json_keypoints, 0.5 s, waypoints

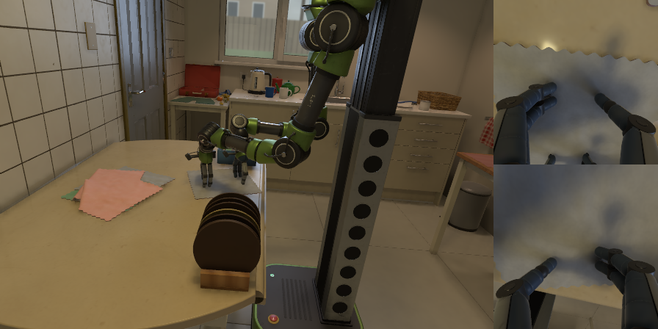R 344 -122 794, 0 0 -100, 38 -92 0, 56, tips 0 -37 146, 12 36 147, -12 36 147. L 492 -63 794, 0 1 -100, 37 -93 -1, 56, tips 0 37 145, 12 -36 147, -12 -36 146. Base. Camera 279 1116 1342, 3 -93 -36, -100 -6 6
{"right": {"points": [343.7, -122.1, 914.4, 329.7, -87.2, 794.3, 358.8, -157.5, 794.6], "thumb": [0.0, -37.1, 145.5], "index": [11.5, 36.1, 146.9], "middle": [-11.5, 36.1, 146.8]}, "left": {"points": [492.5, -64.5, 914.3, 506.4, -98.6, 794.0, 478.3, -28.3, 794.7], "thumb": [0.0, 37.1, 145.3], "index": [11.5, -36.1, 146.8], "middle": [-11.5, -35.5, 146.2]}, "base": [0.0, 0.0, 0.000]}

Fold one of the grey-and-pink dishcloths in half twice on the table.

{"right": {"points": [344.4, -121.8, 913.0, 331.4, -91.5, 792.9, 356.3, -153.0, 793.0], "thumb": [0.0, -32.0, 145.5], "index": [11.5, 31.3, 146.8], "middle": [-11.5, 31.2, 146.8]}, "left": {"points": [492.9, -64.7, 913.0, 505.0, -94.2, 792.7, 480.5, -32.9, 793.3], "thumb": [0.0, 31.7, 145.2], "index": [11.5, -31.5, 146.7], "middle": [-11.5, -30.8, 146.2]}, "base": [0.4, 0.0, 0.000]}
